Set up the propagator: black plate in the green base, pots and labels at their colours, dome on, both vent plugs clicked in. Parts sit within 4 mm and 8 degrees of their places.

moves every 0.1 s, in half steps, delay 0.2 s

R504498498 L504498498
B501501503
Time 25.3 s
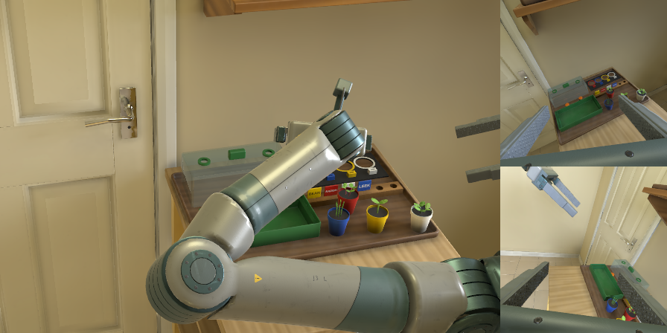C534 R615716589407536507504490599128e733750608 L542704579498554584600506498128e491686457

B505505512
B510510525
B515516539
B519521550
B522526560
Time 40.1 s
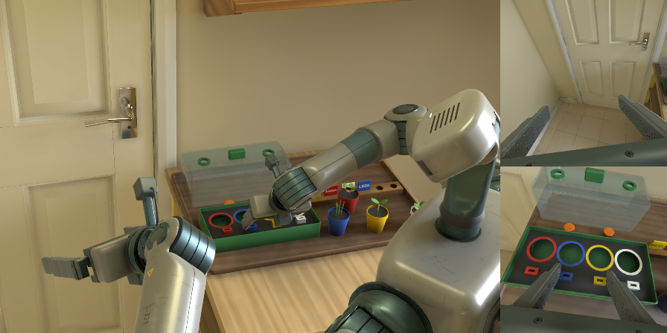C534 R523801640482579559595500530082e603740651 L450704493444554563577506563128e490686368

hold
R504494500
R508470503
R517444509502496502494
R540432523502488502500
R571438539502480502494
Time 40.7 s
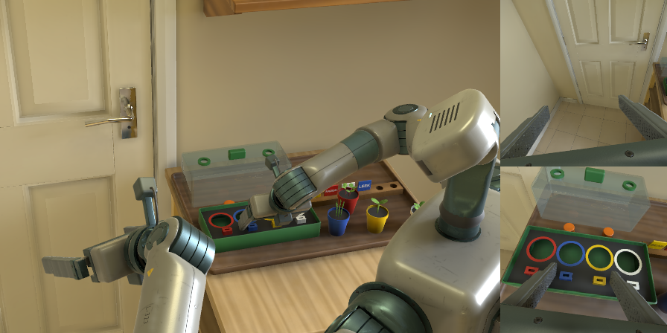C534 R524800640482579559595500530099e603739651 L450704493444554563577506563128e490686368

R596450556502474502500e662444517
R608458563502470502493
R613464565502468502500
R613464567502468500494
R613464565502468500500
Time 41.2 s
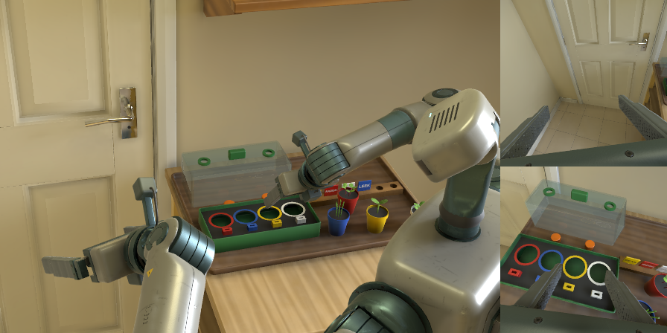C534 R538788648473578557590500543080e628729655 L450704494444554564577506563128e490687368

R613464565502468502494
R612464563502468502500
R610468561502468502497
R592482552502474502500
R571502539502480502500
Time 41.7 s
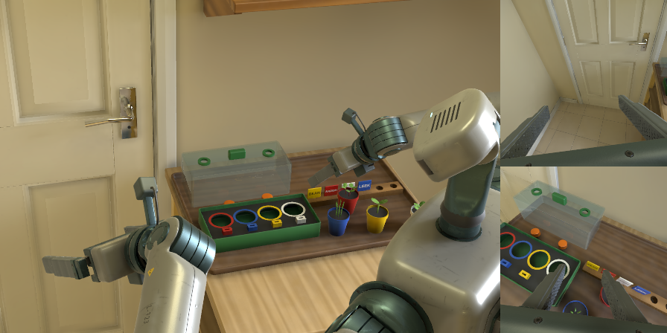C534 R561781662459577550578500563068e672718643 L450704494444554564577506563128e490687368

R540522523502488502500
R519532511
R504526502
hold
hold
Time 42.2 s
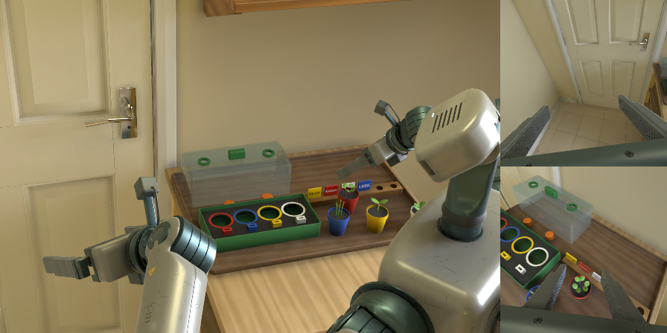C534 R575782670452576545568500573065e690712631 L450704494444554563577506563128e490686368

hold
hold
R502498498
hold
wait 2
R500526496
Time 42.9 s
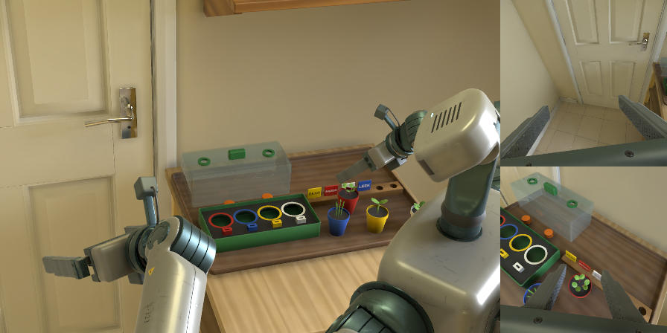C534 R575784670452576545568500573065e690712631 L450704494444554563577506563128e490686368

R500554496
R498572496
R498568498498498500500
R500552498
R502538498
hold
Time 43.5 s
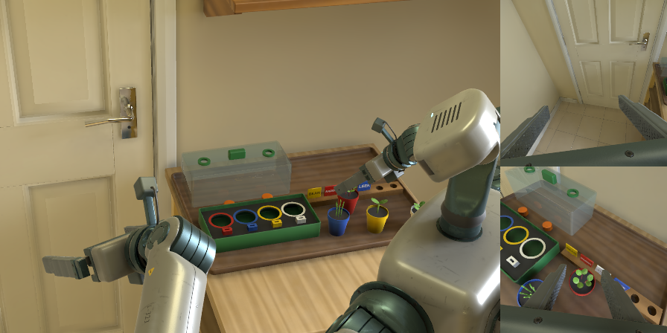C534 R575794669452576544568500573065e687714634 L450704494444554563577506563128e490686368

R502508498
hold
R502500498502500500497
R502498498502500500496
R502498498500500500497
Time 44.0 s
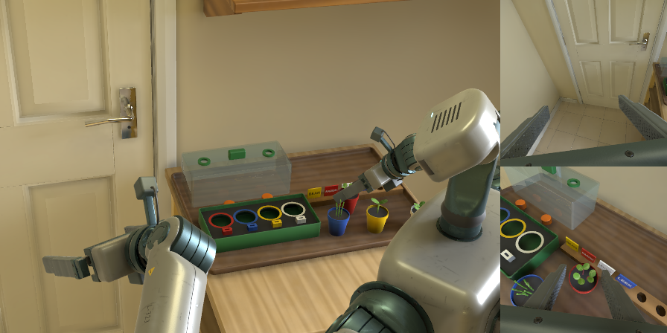C534 R575799669452576544567500574065e686715635 L450704494444554563577506563128e490686368

hold
R502498500500500500497
hold
R500498498500500500497
hold
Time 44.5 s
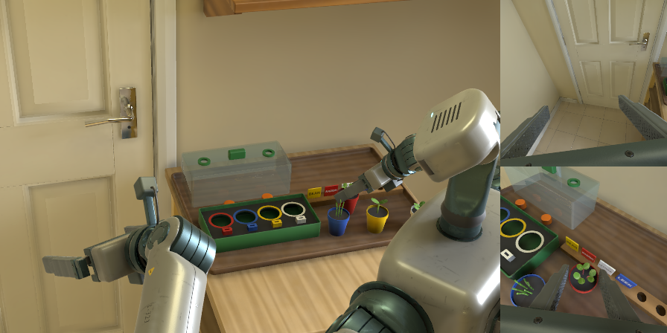C534 R575799669452576544567500574056e686715635 L450704494444554563577506563128e490686368

R500498498500500500497
hold
R502494500
R500474498
R494450496
R471424488
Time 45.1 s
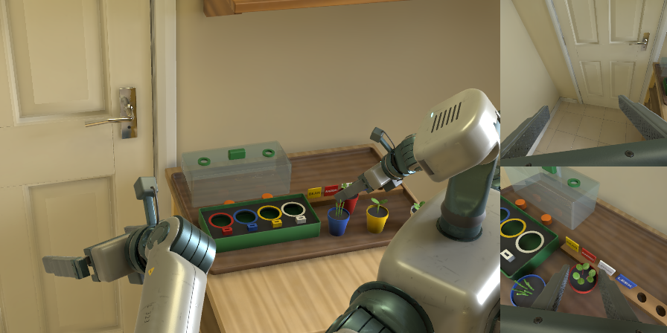C534 R575799669452576544567500574053e685715635 L450704494444554563577506563128e490686368

R443414480
R410428468500500500500
R389454461
R377476456e374530571
R373486454e358528566
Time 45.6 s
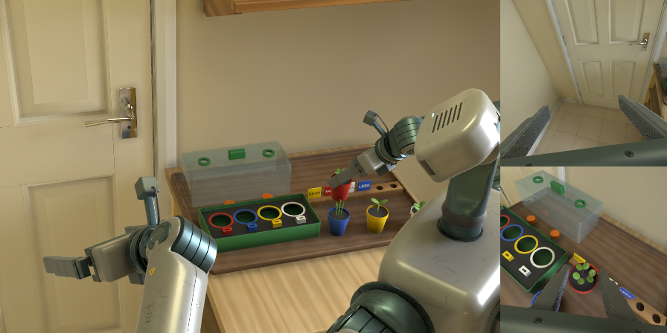C534 R567785667452576544567500574053e682715637 L450704493444554563577506563128e490686368

R373488454
R373490454
R373490454
R371492455
R371492455e343516521
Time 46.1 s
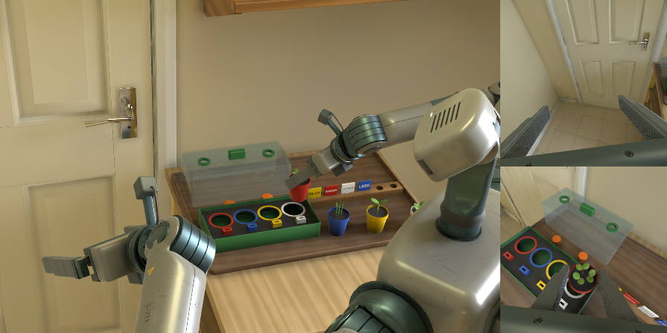C534 R540782658452576544568500574053e654721651 L450704494444554563577506563128e490686368

R371490455
R373490456
R379494456
R399508463
R426522473
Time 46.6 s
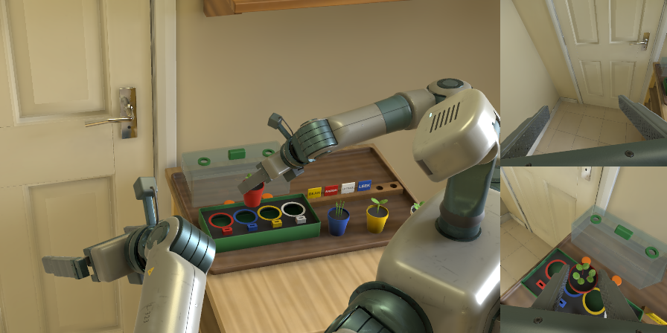C534 R512781649452576544568500574053e621725655 L450704494444554563577506563128e490686368

R461534485e453518491
R485534493
R500524498
hold
R502502500
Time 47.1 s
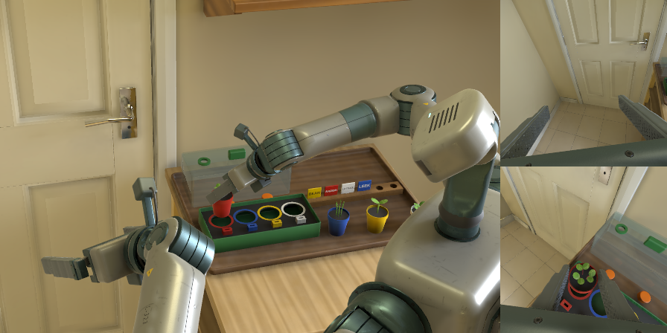C534 R497785644452576544568500574053e604729653 L450704493444554563577506563128e490687368

hold
hold
R502508500
R504520502
R504538502
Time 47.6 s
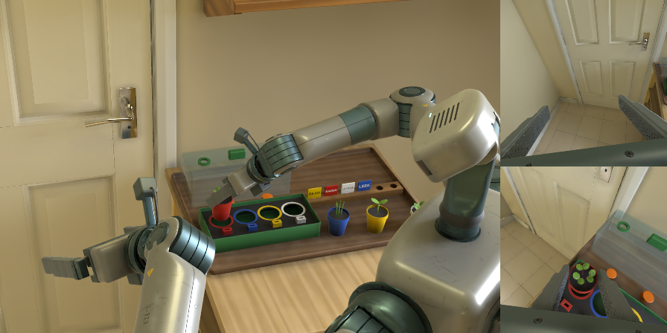C534 R497787644452576544568500574053e604730653 L450704493444554563577506563128e490687368

R502546500
R502546500
R502538500
R504524500
hold
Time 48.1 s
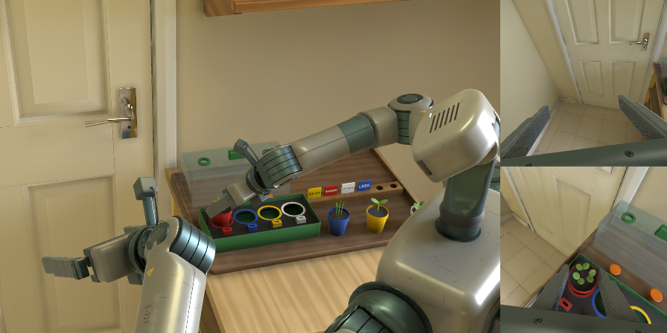C534 R497795644452576544567500574053e604734653 L450704494444554563577506563128e490686368

hold
hold
R502498500500500500512
hold
hold
hold
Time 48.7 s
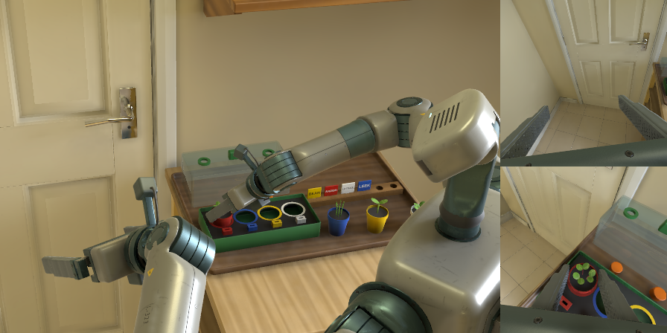C534 R497798644452576544568500574053e605736652 L450704493444554563577506563128e490686368

R502494500
R502472500e496482502
R504448500e500468506
R516432501500498500500
R534434502500494500500
R566450504500486500500
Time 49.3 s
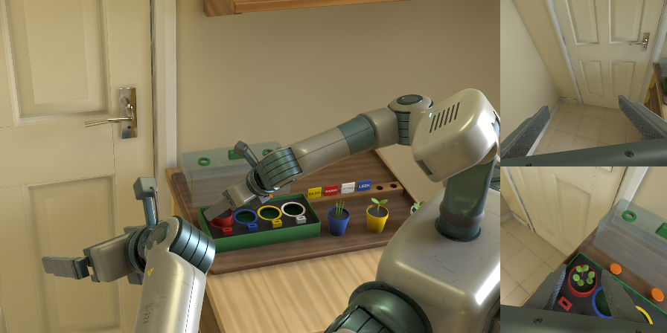C534 R497794644452576544567500574065e605733653 L450704494444554563577506563128e490686368

R597466506500480500500
R619478506498474498500
R627480505498472498500
R629480507498472498500e667462487
R629480505500472498500
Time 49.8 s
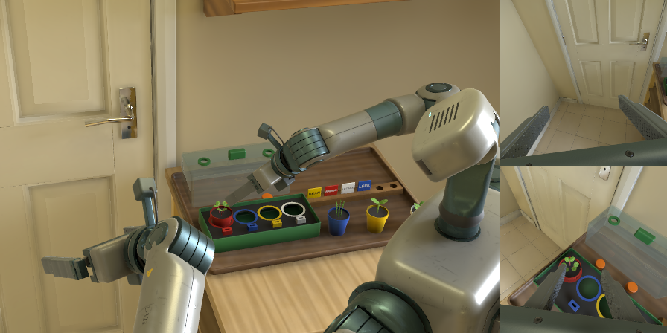C534 R511784645448576539560500580065e623727655 L450704494444554564577506563128e490687368

R629480505500472498500
R629480503498472498500
R629480505498474498500
R629480505498474498500
R625480504500474498500
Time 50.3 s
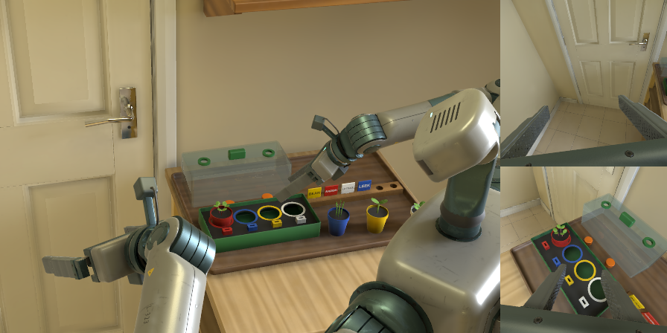C534 R538781646442577527542499591065e659720649 L450704494444554564577506563128e490687368

R615484504500476500500
R586500502500480500500
R556520502
R528534500500492498500
R512536501
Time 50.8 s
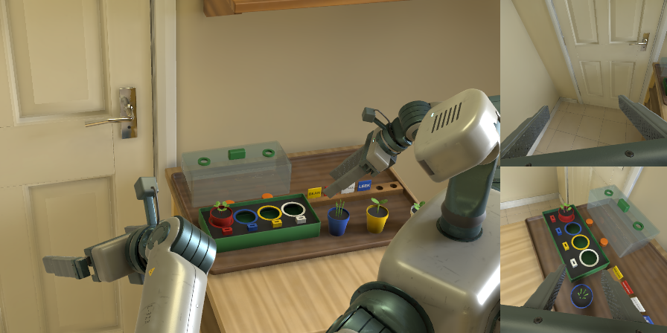C534 R563777647439577516525500597065e688713632 L450704494444554564577506563128e490686368

R504524500
R502510498500500500500
R502502498
hold
hold
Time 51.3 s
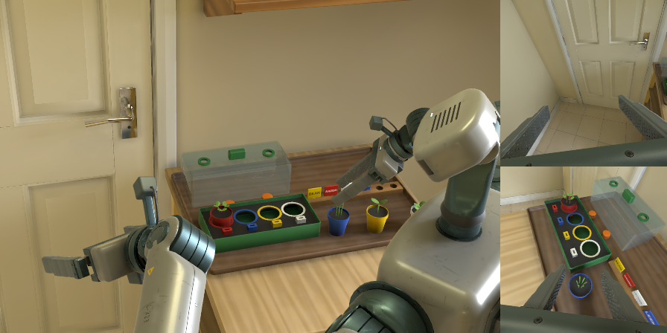C534 R566783647439578514522500598065e690713631 L450704494444554563577506563128e490686368

hold
hold
R502528498
R502556498
R502574498
R502568498
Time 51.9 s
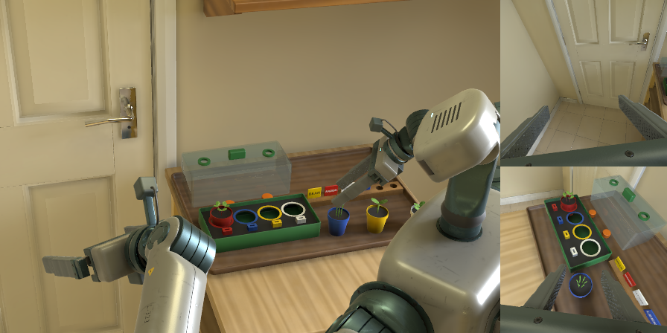C534 R566786647439578514522500598065e690713631 L450704494444554563577506563128e490686368

R502554498
R502538498
R502522498
hold
hold
